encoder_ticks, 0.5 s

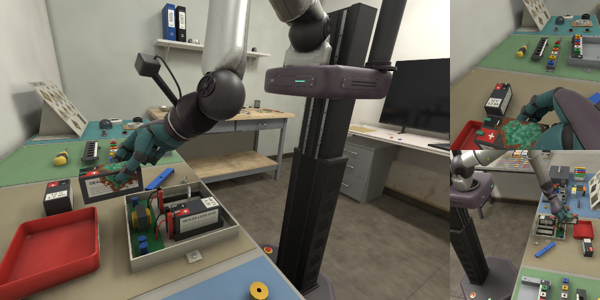R joints -17 67 16 93 82 -62 27, 608 113 133, 66 3 -75, 5 -100 0, 36, tips 14 21 124, 25 72 125, 7 73 125, -10 42 56, -22 42 50. Torso joints 904. Base. Camera 595 512 298, -44 -84 -31, -89 45 4
1860,2807,2231,3105,2979,1341,2353,36,14,21,124,25,72,125,7,73,125,-10,42,56,-22,42,50,904,0,0,2048

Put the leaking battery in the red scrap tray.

1863,2922,2228,2854,2993,1373,2207,22,22,63,106,21,49,119,5,50,116,-10,43,56,-22,42,50,904,0,0,2048
